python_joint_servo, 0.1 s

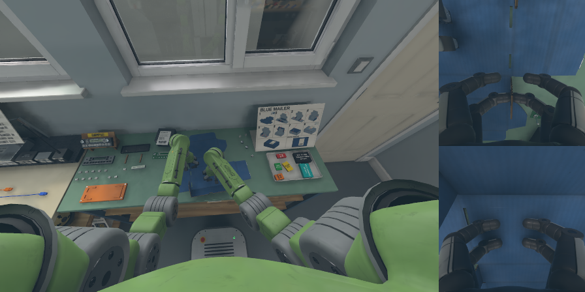R joints -28 1 32 51 31 -100 -40, 453 3 0, 1 1 -100, -15 99 0, 33, tips 18 -25 130, 18 24 131, -18 24 131, -18 -24 131. L joints -5 3 30 59 36 -111 -42, 515 159 44, 1 1 -100, -12 99 0, 32, tips 18 24 131, 18 -24 130, -18 -7 129, -18 7 129. Torso joints 827. Base. Camera 100 -4 862, 56 -4 -83, -6 -100 0
right.servo_j([-0.492, 0.013, 0.552, 0.890, 0.537, -1.740, -0.690])
right.gripper.move(0.033)
right.move_thumb(0.018, -0.025, 0.130)
right.move_index(0.018, 0.024, 0.131)
right.move_middle(-0.018, 0.024, 0.131)
right.move_ring(-0.018, -0.024, 0.131)
left.servo_j([-0.091, 0.050, 0.522, 1.025, 0.624, -1.939, -0.728])
left.gripper.move(0.032)
left.move_thumb(0.018, 0.024, 0.131)
left.move_index(0.018, -0.024, 0.130)
left.move_middle(-0.018, -0.007, 0.129)
left.move_ring(-0.018, 0.007, 0.129)
torso.move(0.827)
base.move(0.000, 0.000, 0.000)

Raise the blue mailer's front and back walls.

right.servo_j([-0.494, 0.029, 0.523, 0.868, 0.519, -1.706, -0.699])
right.gripper.move(0.044)
right.move_thumb(0.018, -0.025, 0.131)
right.move_index(0.018, 0.034, 0.136)
right.move_middle(-0.018, 0.028, 0.134)
right.move_ring(-0.018, -0.029, 0.133)
left.servo_j([-0.091, 0.056, 0.520, 1.020, 0.624, -1.939, -0.728])
left.gripper.move(0.033)
left.move_thumb(0.018, 0.025, 0.131)
left.move_index(0.018, -0.025, 0.130)
left.move_middle(-0.018, 0.003, 0.124)
left.move_ring(-0.018, -0.004, 0.124)
torso.move(0.826)
